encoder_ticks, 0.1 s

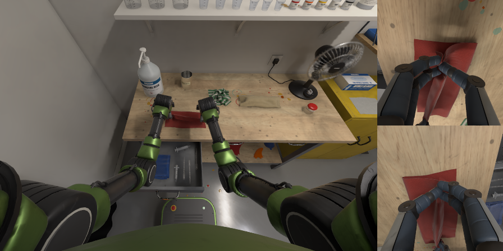R joints -15 18 86 -12 -65 -161, 633 -92 956, 1 0 -100, -100 3 -1, 0, tips 0 -4 144, 12 4 145, -12 4 147. L joints -11 21 81 -8 -62 -168, 660 128 949, 1 0 -100, 100 1 1, 0, tips 0 6 143, 12 -7 143, -12 -3 146. Torso joints 734. Base. Head 0 58. Camera 103 0 1725, 53 0 -85, 0 -100 0
1872,2257,3025,1906,1306,211,0,0,-4,144,12,4,145,-12,4,147,1928,2286,2969,1955,1346,138,0,0,6,143,12,-7,143,-12,-3,146,734,0,0,2048,2049,2708

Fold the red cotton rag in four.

1869,2238,3020,1904,1319,218,0,0,25,125,12,-17,133,-12,-23,131,1927,2272,2966,1956,1356,138,0,0,-19,127,12,10,135,-12,21,131,734,0,0,2048,2048,2708
